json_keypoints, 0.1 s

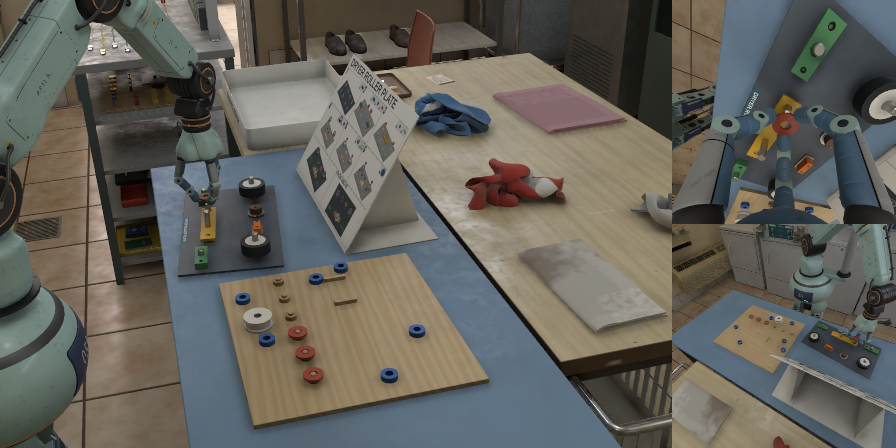R 362 412 918, -1 -1 -100, 99 -13 -1, 25, tips 0 -18 147, 18 11 146, -19 11 147. Base. Camera 260 -1212 1685, 20 86 -47, 97 -25 -4
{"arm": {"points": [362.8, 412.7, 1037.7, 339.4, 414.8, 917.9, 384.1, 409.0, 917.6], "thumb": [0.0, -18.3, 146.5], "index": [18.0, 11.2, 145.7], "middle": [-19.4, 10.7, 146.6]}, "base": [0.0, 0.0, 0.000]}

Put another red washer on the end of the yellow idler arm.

{"arm": {"points": [362.9, 412.4, 1031.3, 347.3, 414.6, 911.4, 377.4, 410.7, 911.2], "thumb": [0.0, -10.5, 143.0], "index": [8.1, 6.0, 141.3], "middle": [-8.1, 4.5, 141.2]}, "base": [-0.1, 0.0, 0.000]}
